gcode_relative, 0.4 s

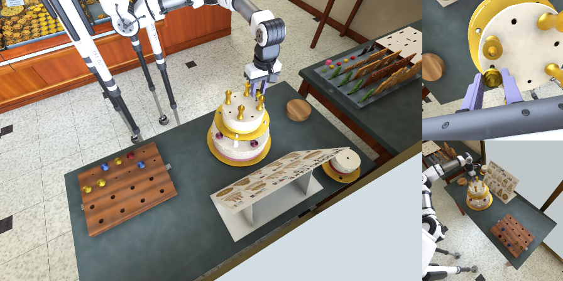R 799 177 274, 0 0 -100, -38 -93 0, 29. Base. Camera 1110 -323 825, -42 35 -84, 68 73 -3

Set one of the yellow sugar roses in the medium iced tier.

G91 G1 X-0.2 Y0.3 Z-19.8 A0.1 B-0.1 C0.0 S26.3
